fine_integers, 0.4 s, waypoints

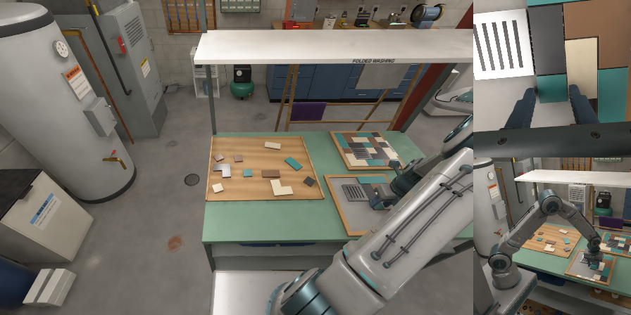R 421 -388 32, 12 0 -99, 4 -100 0, 44. Base. Camera 4 151 717, 69 1 -72, 2 -100 0
42115,-38802,3183,-31345,-592,-1928,4376,0,0,0

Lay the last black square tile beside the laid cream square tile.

42633,-37626,5310,-31389,88,-1796,4776,19,-2,-2
